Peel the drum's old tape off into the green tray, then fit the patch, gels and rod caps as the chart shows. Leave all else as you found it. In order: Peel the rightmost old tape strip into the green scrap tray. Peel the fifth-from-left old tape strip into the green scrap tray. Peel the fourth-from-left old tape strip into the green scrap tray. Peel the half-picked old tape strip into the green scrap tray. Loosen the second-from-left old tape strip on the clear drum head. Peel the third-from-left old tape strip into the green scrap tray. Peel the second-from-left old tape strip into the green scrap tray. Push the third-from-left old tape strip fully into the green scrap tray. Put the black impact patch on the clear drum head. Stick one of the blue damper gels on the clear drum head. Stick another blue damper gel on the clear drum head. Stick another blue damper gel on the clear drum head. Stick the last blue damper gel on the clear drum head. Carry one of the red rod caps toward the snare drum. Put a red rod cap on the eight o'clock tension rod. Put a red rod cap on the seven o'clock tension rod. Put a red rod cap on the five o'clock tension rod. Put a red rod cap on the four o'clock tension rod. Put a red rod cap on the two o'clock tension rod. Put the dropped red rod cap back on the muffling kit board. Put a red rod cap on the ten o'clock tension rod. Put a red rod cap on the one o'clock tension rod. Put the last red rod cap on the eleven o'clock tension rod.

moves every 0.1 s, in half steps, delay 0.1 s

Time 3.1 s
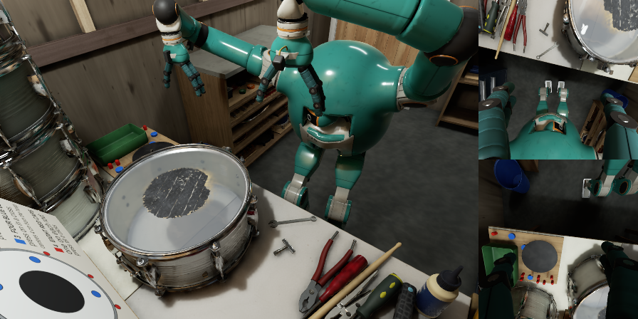C540 R446599467499600500586501450126t500425646i512574647m488574647e457575532 L525581392500600500413500549126t500575645i512426647m488426647e594546378

hold
R500496500 L500494500
R501482502e500486500 L501482502e492502492
R501468502e503468503 L501468502e489496489
R500456500498500501500e502458501 L502456499e490484494
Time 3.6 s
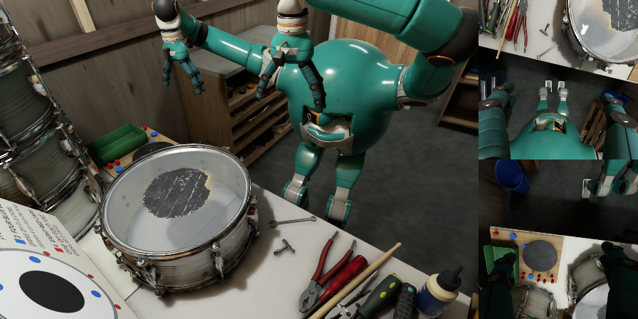C540 R446595468499600500586501450126t500425646i512574647m488574647e457571532 L525576393500600500413500550126t500575645i512426647m488426647e593545377

R500450500e501458498 L502448499498500501500e490478501
R500452500e501458498 L501452502e492474502
R500456500e502456499 L501458502e495470504
R500460500e502458501 L500460500e497468503
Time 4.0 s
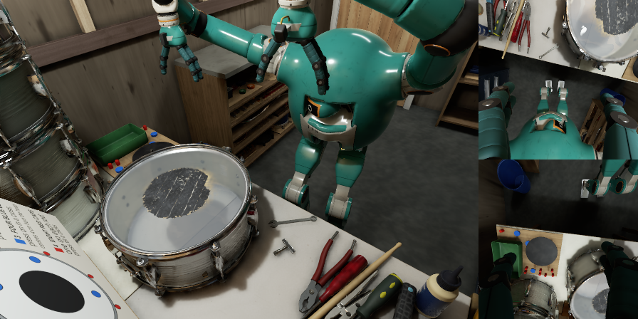C540 R446585468499600499586500450126t500425646i512574647m488574647e457565532 L525567393499600499413500550126t500575645i512426647m488426647e591541377

R502460501e502458501 L500460500e497466503
R502454501e502454501 L500456500e497464505
R500454500e502454499 L500456500e497464505
R499462498e500460500 L499462498e499468504
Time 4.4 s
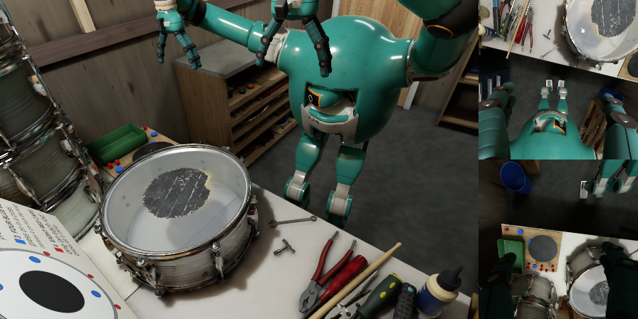C540 R446576468499600499586500450126t500425646i512574647m488574647e458555532 L525557393499600499413500550126t500575645i512426647m488426647e591533378

R499476498e501462504 L499478496502498499500e500476500
R497492497502500499500 L497496497e497494497
R497502497 L497504497502500499500
L499504498
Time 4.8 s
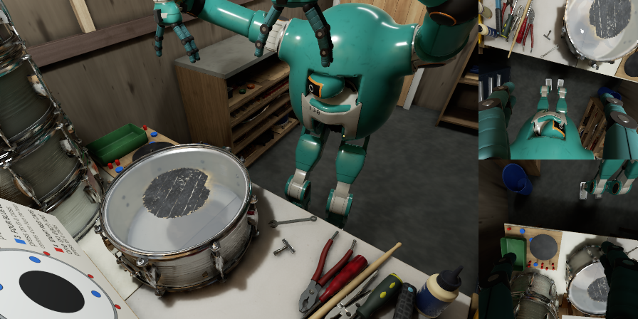C540 R446572467500600500586500450126t500425646i512574647m488574647e458547532 L525554393500600500413500549126t500575645i512426647m488426647e590528379

R501496502
hold
hold
B506499497
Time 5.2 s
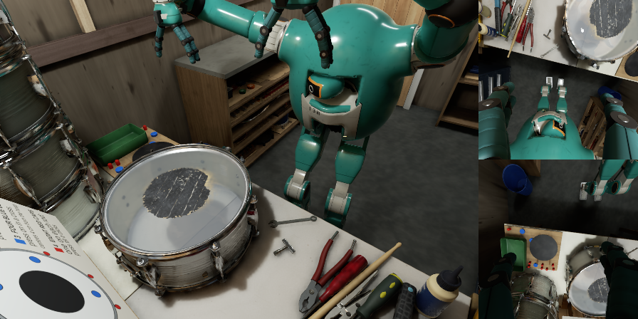C540 R446572467500600500586500450126t500425646i512574647m488574647e458547532 L525554393500600500413500549126t500575645i512426647m488426647e590529378

B517496491
B531493483
B543490476
B552487471
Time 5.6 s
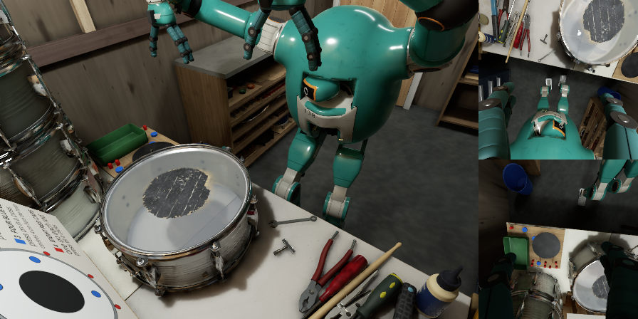C540 R440571466499600500585501447126t500425646i512574647m488574647e454547530 L516553388499600500415499552126t500575645i512426647m488426647e583529373

B556486469
B558485468
B555486469
B549488472
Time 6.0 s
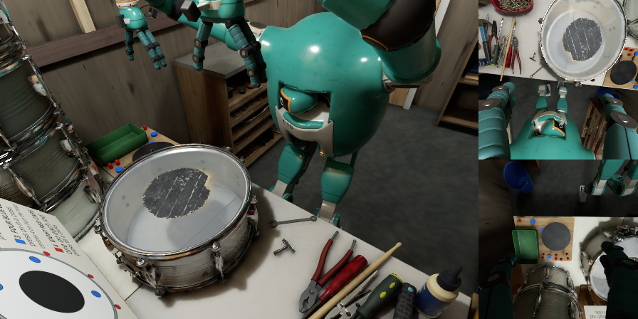C540 R420572461499600500579500439126t500425646i512574647m488574647e442547525 L488554377500600500420500560126t500575645i512426647m488426647e555529356

B539491478
B528493484
B514496492
hold
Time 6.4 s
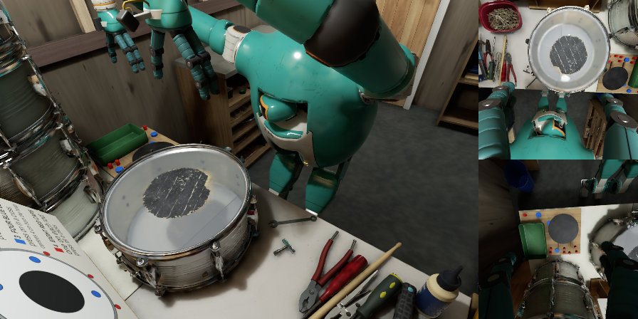C540 R407572460500600500575500434126t500425646i512574647m488574647e431547521 L470554371500600500424500565126t500575645i512426647m488426647e531529345

hold
hold
hold
hold
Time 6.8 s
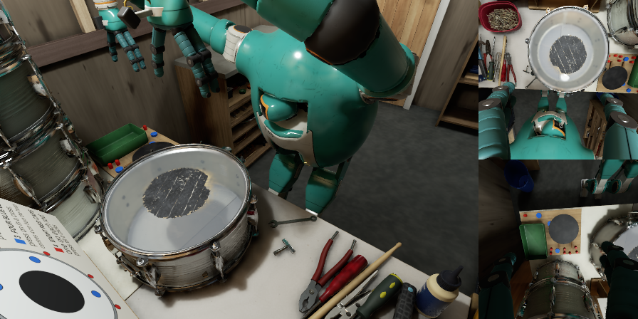C540 R408572460499600500575500434126t500425646i512574647m488574647e432547522 L471553372500600500424500565126t500575645i512426647m488426647e532529346

hold
hold
hold
hold
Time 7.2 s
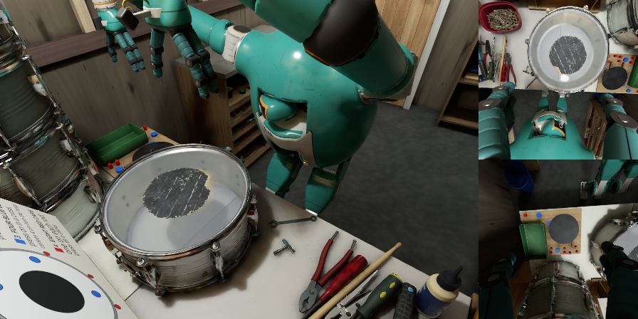C540 R408572460499600500575500434126t500425646i512574647m488574647e432547522 L471553372500600500424500565126t500575645i512426647m488426647e532529345

L500502500500498500500t500499500i500501500m500501500
L502506501502492499500t500495500i500505500m500505500e508494498
L506514500503482497500e517488495
L510524499505468496500t500495500i500505500m500505500e524488489
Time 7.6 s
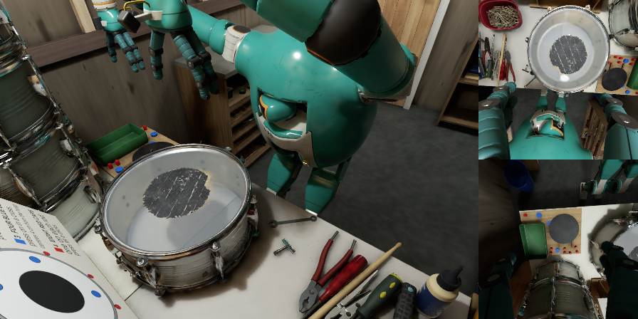C540 R408572460500600500575500434126t500425646i512574647m488574647e431548522 L471555372500600501421500562125t500572646i512429647m488429647e532529345

L514534498508454498500t500496500i500504500m500504500
L516544500510444497500t500496500i500505500m500505500
L518550499510440497500i500504500m500504500
L520550499510438499500t500497500i500504500m500504500
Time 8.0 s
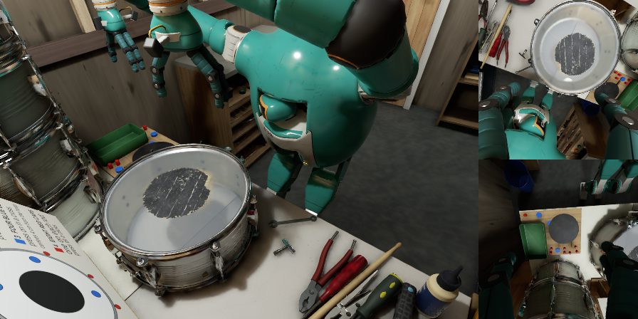C540 R408572460500600500575500434126t500425646i512574647m488574647e431547522 L474563372501600508404499529114t500566646i512435647m488435647e538529341

L520550499513436501500t500497500i500504500m500504500
L520550499513436503500t500497500i500504500m500504500
L520550499511436503500t500497500i500504500m500504500e550510470
L520550499511436503500t500497500i500504500m500504500e553506473
